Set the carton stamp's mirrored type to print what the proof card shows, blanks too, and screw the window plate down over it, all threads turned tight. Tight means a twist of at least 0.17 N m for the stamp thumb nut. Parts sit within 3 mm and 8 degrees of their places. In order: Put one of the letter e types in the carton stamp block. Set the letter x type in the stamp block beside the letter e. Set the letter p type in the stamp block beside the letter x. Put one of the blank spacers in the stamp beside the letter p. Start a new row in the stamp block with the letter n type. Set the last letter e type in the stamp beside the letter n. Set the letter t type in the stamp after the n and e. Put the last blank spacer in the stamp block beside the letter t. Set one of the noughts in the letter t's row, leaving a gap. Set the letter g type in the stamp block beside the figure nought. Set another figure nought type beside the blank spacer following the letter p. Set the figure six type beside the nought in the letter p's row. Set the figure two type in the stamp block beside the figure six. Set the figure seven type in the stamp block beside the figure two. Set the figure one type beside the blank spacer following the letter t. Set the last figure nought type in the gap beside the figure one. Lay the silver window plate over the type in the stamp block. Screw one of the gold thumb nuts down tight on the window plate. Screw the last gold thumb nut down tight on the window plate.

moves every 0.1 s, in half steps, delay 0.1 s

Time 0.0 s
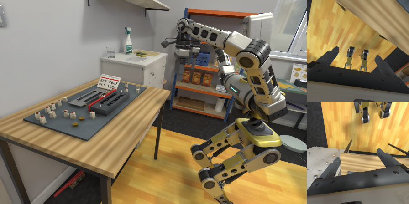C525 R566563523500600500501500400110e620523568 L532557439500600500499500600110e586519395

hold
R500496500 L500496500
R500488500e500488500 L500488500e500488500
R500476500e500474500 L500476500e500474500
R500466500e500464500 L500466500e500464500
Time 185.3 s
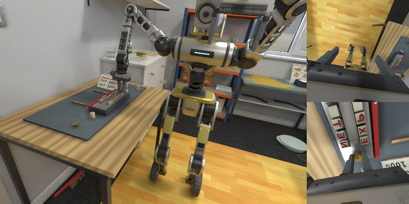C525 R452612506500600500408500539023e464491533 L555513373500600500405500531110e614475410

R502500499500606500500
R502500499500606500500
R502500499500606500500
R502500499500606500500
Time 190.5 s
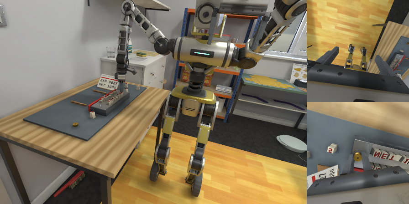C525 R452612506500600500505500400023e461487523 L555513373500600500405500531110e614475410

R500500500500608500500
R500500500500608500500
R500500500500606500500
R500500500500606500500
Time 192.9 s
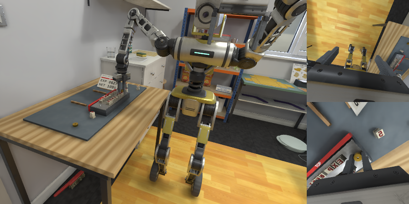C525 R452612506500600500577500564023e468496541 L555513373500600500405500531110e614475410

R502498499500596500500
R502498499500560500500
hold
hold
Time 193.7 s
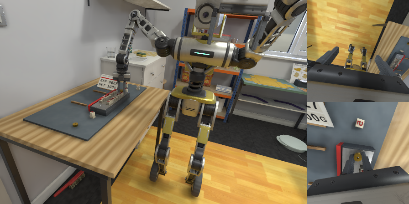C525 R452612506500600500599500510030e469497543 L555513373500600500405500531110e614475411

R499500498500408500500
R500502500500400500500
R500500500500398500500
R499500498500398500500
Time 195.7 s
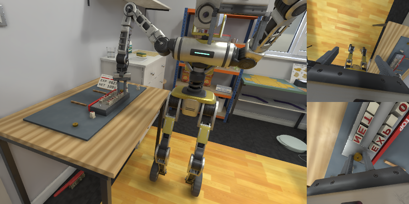C525 R452612506500600500407500463030e463489529 L555513373500600500405500531110e614475410

hold
R500500500500544500486
R500500500500588500500
R501500502500602500500e509508521
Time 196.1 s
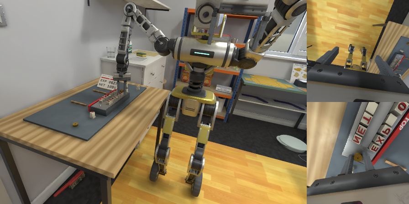C525 R452612506500600500406500465030e463489530 L555513373500600500405500531110e614475410

R501500502500602500500
R501500502500602500500
R501500502500602500500
R502500499500600500500
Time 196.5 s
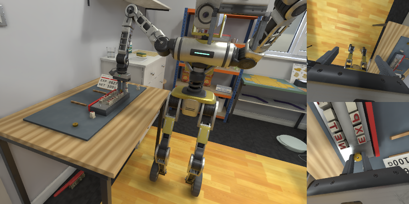C525 R452612506500600500412500548023e465491534 L555513373500600500405500531110e614475410

R502500499500602500504
R502500499500602500500
R502500499500602500500
R502500499500602500500
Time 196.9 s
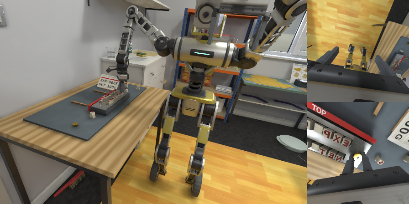C525 R452612506500600500471500596023e466493537 L555513373500600500405500531110e614475411

R502498499499602498500
R502498499499602498500e509510518
R500498500500596500500
R500500500500482500500
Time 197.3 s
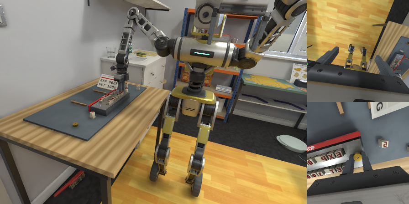C525 R452612506500600500536500593023e468495540 L555513373500600500405500531110e614475411

R500500500500444500490
hold
R500500500
R500500500500500500504
R500500500500506500500
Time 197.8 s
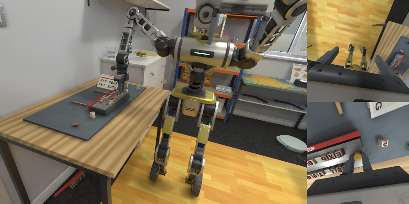C525 R452612506500600500538500593023e467494539 L555513373500600500405500531110e614475411

R500500500500544500500
R500500500500584500500
R500500500500602500500
R500500500500598500490
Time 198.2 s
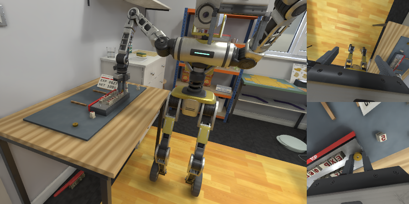C525 R452612506500600500557500582025e468495540 L555513373500600500405500531110e614475411

R501500502500562500500
R499500503500522500500
R501500502
hold
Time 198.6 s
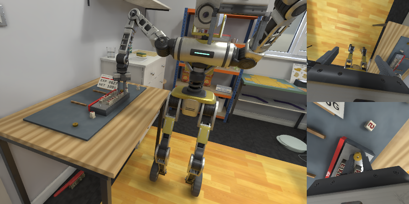C525 R452612506500600500592500539023e469496541 L555513373500600500405500531110e614475411

hold
R501500502502500499504
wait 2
R501500502502500499513
hold
R499500498500500500500
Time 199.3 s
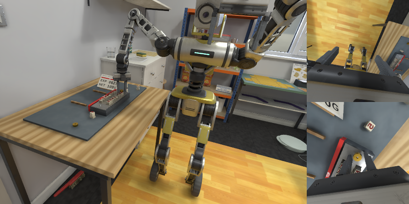C525 R452612506500600500592500539036e468496541 L555513373500600500405500531110e614475411

hold
R500492500
R499474498e521488510
R497466488500492500500
R490470471500478500500
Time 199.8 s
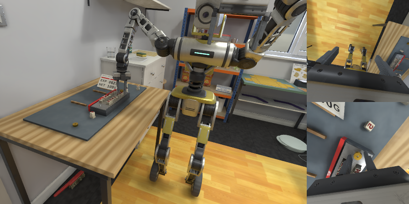C525 R452610506500600500592500539036e470494542 L555513373500600500405500531110e614475411

R477482448502460499500
R466494419500440500500
R459500398500426500500
R453502390500418500500
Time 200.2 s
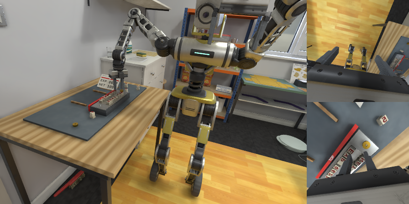C525 R448605495500600500577500564036e466497539 L555513373500600500405500531110e614475411

R451502383500416500500e431574454
R450502382500414500500e436584451
R450500382497412499500
R451500383497412499500
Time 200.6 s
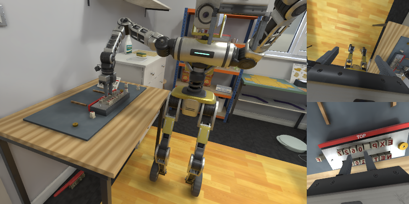C525 R438605473500600501531499595036e451512529 L555513373500600500405500531110e614475411

R451500383498414501500
R450502382498414501500
R450502382498414501500
R450502382499412503500
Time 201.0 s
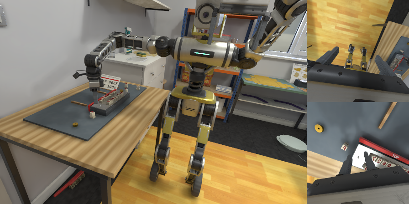C525 R426605443501600500459500591036e442533512 L555513373500600500405500531110e614475411

R453508390499416503500
R458520401499426503500
R466530424499442503500
R477532451499462503500
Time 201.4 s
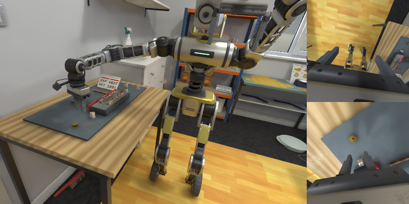C525 R417607419501600501414501550036e442549486 L555513373500600500405500531110e614475411

R485524474499480503500
R492512491
hold
hold
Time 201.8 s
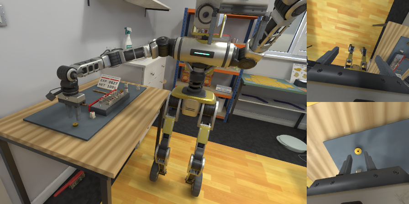C525 R414612412501600501406500533036e445552476 L555513373500600500405500531110e614475411

hold
R497530499498500501500
R497556499
R500550500
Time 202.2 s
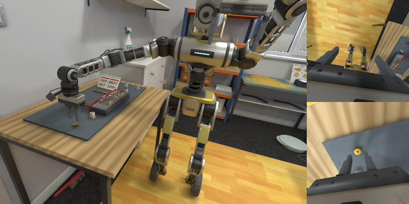C525 R413614412500600500406500533036e445552476 L555513373500600500405500531110e614475411

R500530500
R500514500
R500506500500500500483
hold
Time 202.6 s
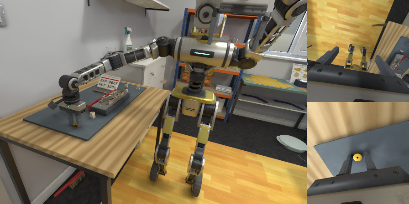C525 R413622412500600500406500533036e446555475 L555513373500600500405500531110e614475411

hold
hold
R500498500
R500490500
R500476500
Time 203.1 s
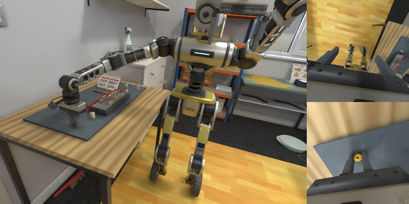C525 R413622412500600500406500533023e446555475 L555513373500600500405500531110e614475411

R501454502500496500500
R503436508500492500500
R511424524500482500500
R523424542500466500500
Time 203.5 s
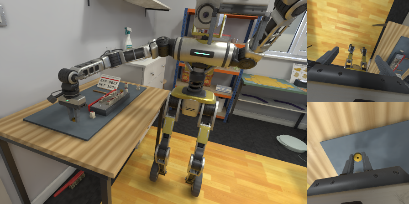C525 R413615413500600500405500531023e444552478 L555513373500600500405500531110e614475411

R535436563500448500500
R544454581501432497500
R552474593501424497500
R553490594502422499500
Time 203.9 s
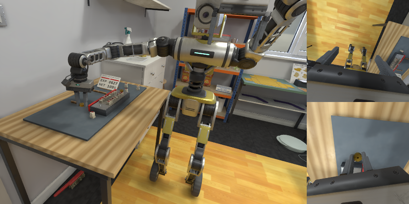C525 R420599426499600499400499494023e441543496 L555513373500600500405500531110e614475410

R548502586502428499500
R540508572501440497500
R529512551501458497500
R515514531502474499500
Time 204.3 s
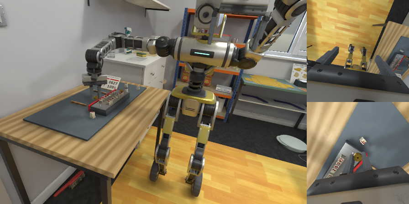C525 R431599444499600499417499444023e442530514 L555513373500600500405500531110e614475410

R507510514502488499500
hold
hold
R500500500500500500500
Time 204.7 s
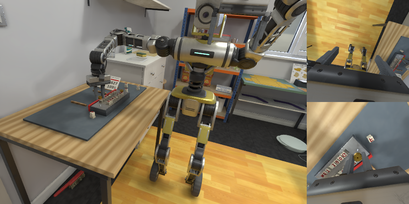C525 R433600448500600500424500435023e443527517 L555513373500600500405500531110e614475410

hold
R500504500
R500510500
R498512501
R498512501
R500510500
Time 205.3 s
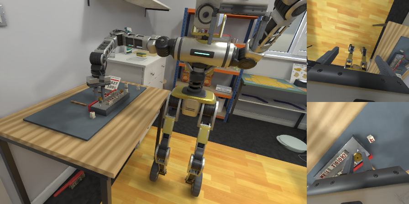C525 R433602448500600500424500435023e443527517 L555513373500600500405500531110e614475411

R500510500
R499512503
R499512503
R500510500
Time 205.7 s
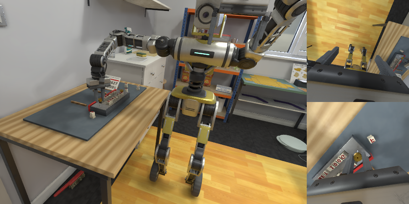C525 R433605449500600500424500435023e443528516 L555513373500600500405500531110e614475411

R501510497
R500512500
R500512500
R500510500
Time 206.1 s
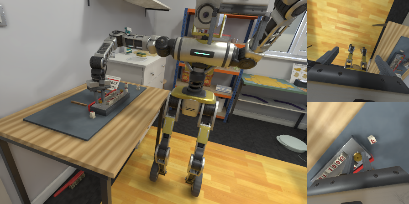C525 R433607448500600500424500435023e443529516 L555513373500600500405500531110e614475411

R500510500
R500512500
R500512500
R500512500
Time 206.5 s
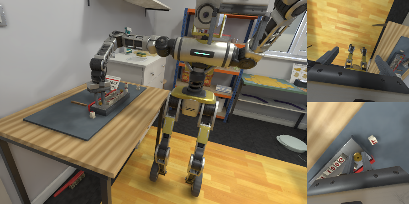C525 R433610448500600500424500435023e443529515 L555513373500600500405500531110e614475411

R500510500
R500508500
hold
hold
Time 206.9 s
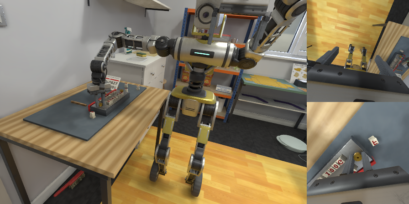C525 R433611448500600500424500435023e442530515 L555513373500600500405500531110e614475411

R500504500500522500507
R500504500500548500500
R500504500500576500500
R500504500500596500500
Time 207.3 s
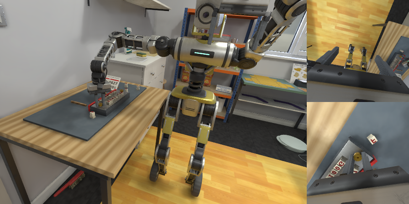C525 R433611448500600500417500444023e442530515 L555513373500600500405500531110e614475411

R498504501500606500500
R498504501500608500500
R498504501500608500500
R498504501500608500500
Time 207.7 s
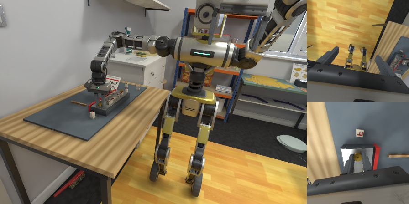C525 R433612448500600500401500512023e443530515 L555513373500600500405500531110e614475411

R498504501500608500500
R498504501503608501500
R498504501503608501500
R497504502500608500500
